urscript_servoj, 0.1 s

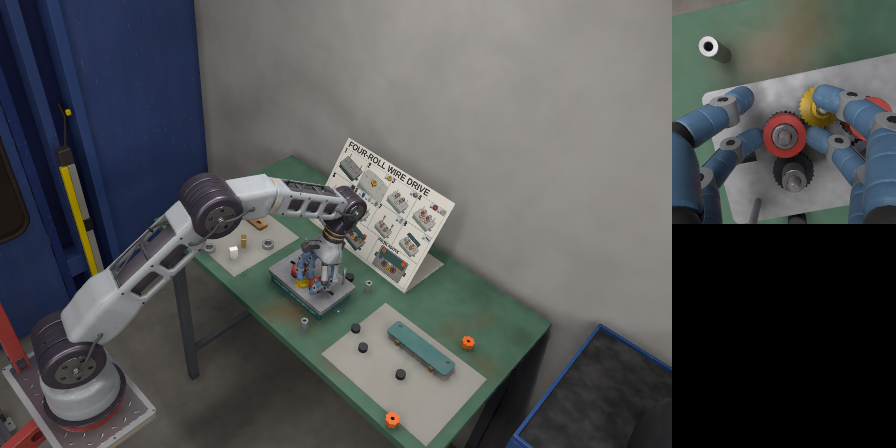R joints 14 46 69 -1 86 -93, 875 -148 79, -36 7 -93, 19 98 0, 43, tips 19 -30 147, 18 30 147, -18 25 146, -18 -24 146. Torso joints 378. Base. Camera 125 -819 1156, 59 48 -65, 69 -72 9
servoj([0.2406, 0.8073, 1.2110, -0.0196, 1.4940, -1.6156])
rq_move(168)
set_thumb([0.019, -0.030, 0.147])
set_index([0.018, 0.030, 0.147])
set_middle([-0.018, 0.025, 0.146])
set_ring([-0.018, -0.024, 0.146])
set_torso([0.378])
set_base([0.000, 0.000, 0.0000])

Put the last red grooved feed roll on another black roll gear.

rq_move(163)
set_thumb([0.019, -0.032, 0.147])
set_index([0.018, 0.032, 0.147])
set_middle([-0.018, 0.027, 0.146])
set_ring([-0.018, -0.028, 0.146])
